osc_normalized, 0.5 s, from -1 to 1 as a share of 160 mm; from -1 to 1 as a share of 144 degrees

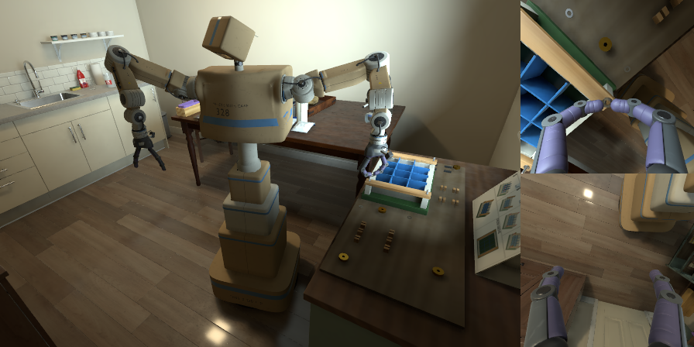R 295 -367 148, 0 0 -100, 0 100 0, 126, tips 0 -74 146, 0 74 147. L 166 585 131, 0 1 -100, 55 -84 0, 9, tips 0 13 130, 0 -13 130. Base. Camera 1204 469 713, -82 -28 -49, -29 96 -6

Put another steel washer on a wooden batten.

[0.002, 0.001, 0.000, 0.000, 0.000, 0.000, -1.00, 0.000, 0.000, 0.000, 0.000, 0.000, 0.000, -0.095, -0.019, -0.077, 0.000, 0.000, 0.007, 1.00, 0.000, 0.000, 0.000, 0.000, 0.000, 0.000, 0.000, 0.000, 0.000]
